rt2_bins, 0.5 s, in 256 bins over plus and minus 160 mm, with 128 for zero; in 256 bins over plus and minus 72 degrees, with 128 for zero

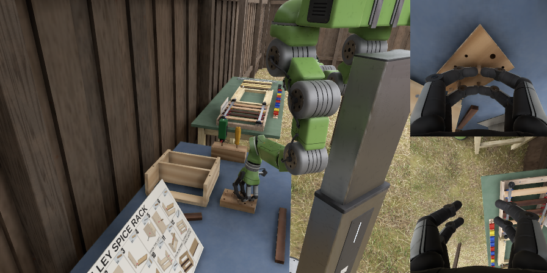R 577 -447 344, 6 -1 -100, 80 59 4, 60, tips 19 -38 146, 18 38 147, -18 38 146, -18 -38 147. L 206 212 39, 2 21 -98, -100 9 0, 3, tips 18 10 131, 18 -9 131, -18 -6 130, -18 6 129. Base. Camera -500 873 790, 75 -49 -43, -54 -84 3

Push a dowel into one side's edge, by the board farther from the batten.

0 128 128 128 128 128 128 134 128 128 128 128 128 128 128 128 128 128 128 128 128 128 138 128 127 129 255 128 128 128 128 128 128 128 128 128 128 128 128 128 128 128
